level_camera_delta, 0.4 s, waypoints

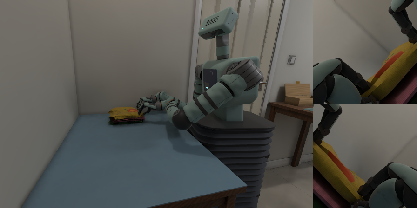R -118 311 1072, -59 78 -22, -73 -63 -27, 3, tips 14 24 104, 18 40 105, 3 40 106. L -93 310 950, -65 76 2, 76 65 2, 4, tips 15 -24 104, 18 -40 105, 3 -40 106. Base. Camera 371, 1 25 97, 100 -4 0

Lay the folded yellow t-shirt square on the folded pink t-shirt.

R496502500500500500497t503535484i496477486m501487492 L495502498500500500496t502466484i496523486m501513492 B500500500
